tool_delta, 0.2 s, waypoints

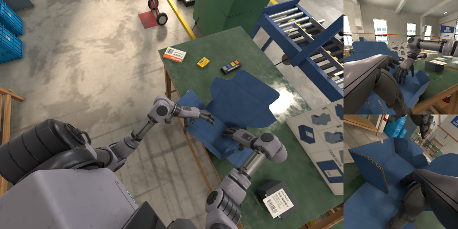R 346 762 131, -1 100 3, -67 -3 74, 96, tips 16 -12 122, 26 106 124, 5 108 125, -16 107 121, -39 101 104. L 135 638 174, 45 72 -53, -89 37 -26, 96, tips 15 24 117, 27 -119 117, 5 -119 118, -17 -119 113, -42 -111 97. Base. Camera 1597, 0 93 36, 100 0 0

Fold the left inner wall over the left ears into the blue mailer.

R502501511504501501492t498505501i500500500m500498502r500499501l500502499 L499501500500500500500t500502499i500500500m500499500r500500500l499497497 B500500500
